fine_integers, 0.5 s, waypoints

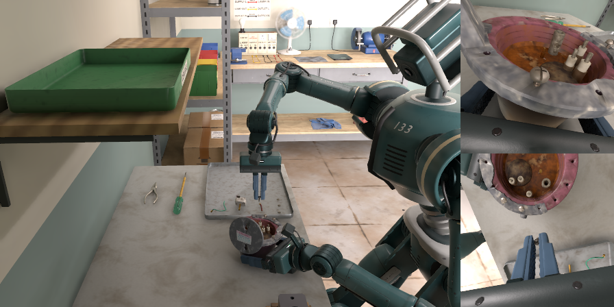R 437 -71 136, 1 10 -99, 100 -6 0, 7. L 451 27 22, 70 -65 -29, -68 -74 1, 97. Base. Camera 568 956 703, -4 -92 -39, -100 5 -1
43694,-7131,13618,-22323,-21125,-1181,729,45069,2685,2209,20723,-7994,15299,9715,0,0,0

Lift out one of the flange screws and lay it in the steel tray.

38312,-22676,11194,-20269,-18252,-5654,0,45047,2656,2232,20672,-7974,15349,8740,-2,1,0
